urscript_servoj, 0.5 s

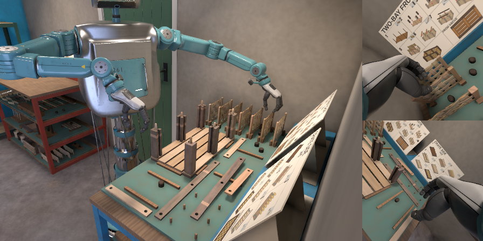R joints 88 43 -92 112 61 -57 42, 478 -102 280, 0 0 -100, 82 58 0, 50, tips 15 14 125, 21 79 126, 4 79 126. L joints 34 76 -43 62 82 -38 4, 449 670 181, 0 1 -100, -93 -37 0, 26, tips 15 -26 125, 24 -67 125, 7 -67 125. Torso joints 420. Base. Camera 1197 -357 655, -77 48 -43, 52 86 2
servoj([1.5335, 0.7487, -1.6101, 1.9588, 1.0570, -0.9875, 0.7384]) # right
rq_move(122) # right
set_thumb([0.015, 0.014, 0.125]) # right
set_index([0.021, 0.079, 0.126]) # right
set_middle([0.004, 0.079, 0.126]) # right
servoj([0.5908, 1.3313, -0.7476, 1.0748, 1.4352, -0.6550, 0.0622]) # left
rq_move(185) # left
set_thumb([0.015, -0.026, 0.125]) # left
set_index([0.024, -0.067, 0.125]) # left
set_middle([0.007, -0.067, 0.125]) # left
set_torso([0.420])
set_base([0.000, 0.000, 0.0000])

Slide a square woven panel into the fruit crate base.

servoj([1.5358, 0.7491, -1.6090, 1.9601, 1.0593, -0.9893, 0.7382]) # right
rq_move(123) # right
set_middle([0.005, 0.079, 0.126]) # right
servoj([0.6010, 1.2668, -0.8108, 0.9808, 1.4769, -0.5742, 0.0076]) # left
rq_move(211) # left
set_thumb([0.015, -0.031, 0.125]) # left
set_index([0.024, -0.062, 0.125]) # left
set_middle([0.007, -0.062, 0.125]) # left
set_torso([0.419])
set_base([0.000, 0.000, 0.0002])
